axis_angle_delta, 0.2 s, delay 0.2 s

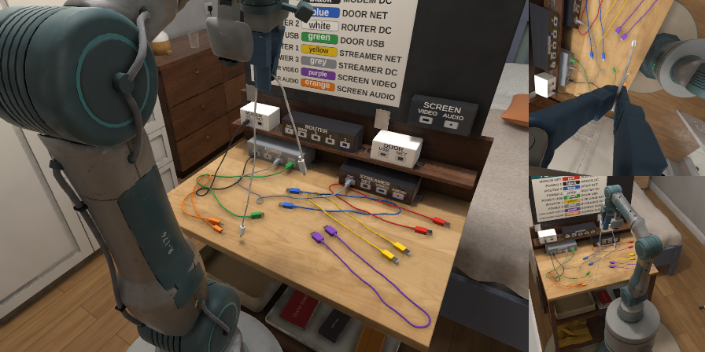R 372 13 422, 14 8 -99, -99 9 -13, 0. Base. Camera -217 -268 645, 74 37 -56, 42 -91 -5

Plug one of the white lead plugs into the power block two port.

position: -0.2 -9.0 -0.7; rotation: -0.96 0.27 -0.03 0.6; gripper: 0.0
base: 0.0 0.0 0.0
